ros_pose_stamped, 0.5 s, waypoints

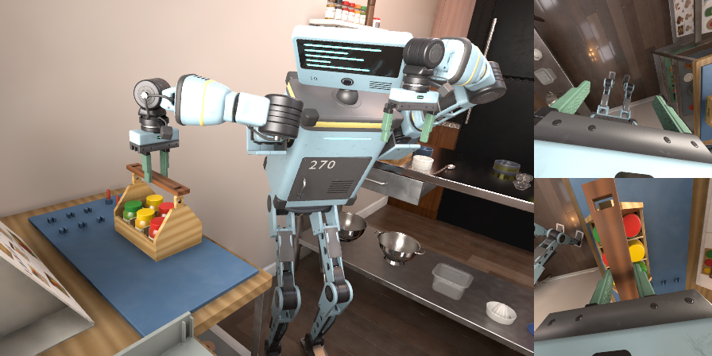R 279 -597 191, 0 0 -100, 54 -84 0, 35. L 405 29 332, 0 0 -100, 0 -100 0, 110. Base. Camera 1183 -574 529, -90 27 -35, 26 96 8
right_pose: {position: {x: 0.2789, y: -0.5971, z: 0.1910}, orientation: {x: -0.960, y: -0.280, z: -0.002, w: 0.000}}
right_gripper: {position: 0.0350}
left_pose: {position: {x: 0.4047, y: 0.0292, z: 0.3317}, orientation: {x: 1.000, y: 0.000, z: 0.000, w: 0.000}}
left_gripper: {position: 0.1100}
base: {forward: 0.0000, left: 0.0000, turn_left: 0.000}

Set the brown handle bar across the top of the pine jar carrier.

right_pose: {position: {x: 0.2803, y: -0.5970, z: 0.1826}, orientation: {x: -0.960, y: -0.280, z: -0.002, w: 0.000}}
right_gripper: {position: 0.0000}
left_pose: {position: {x: 0.4048, y: 0.0292, z: 0.3317}, orientation: {x: 1.000, y: 0.000, z: 0.000, w: 0.000}}
base: {forward: 0.0001, left: -0.0001, turn_left: 0.000}
